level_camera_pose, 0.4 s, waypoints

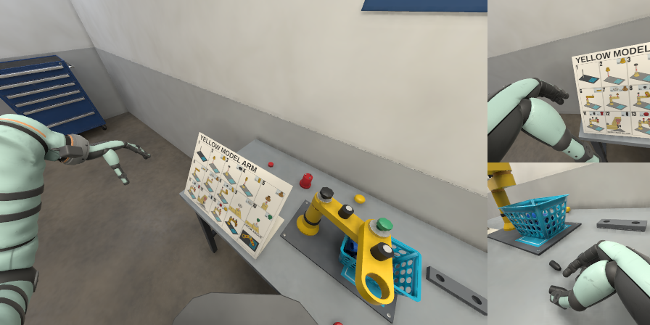R 466 604 -107, -73 58 36, 44 0 90, 15, tips 12 20 105, 13 58 106, 5 36 62. L -297 323 315, 42 91 -4, -11 0 -99, 81, tips 13 10 103, 18 -89 104, 3 -90 105. Base. Head 2 40. Camera 632, 0 70 72, 100 0 0
R617651223427558536544500590015t500500500i500500500m500500500 L426581329542591496489500401081t500500500i500500500m500500500 B500500500 E500500

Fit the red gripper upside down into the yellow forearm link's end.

R618647222427558536544500590015 L426581329542591495489500401081
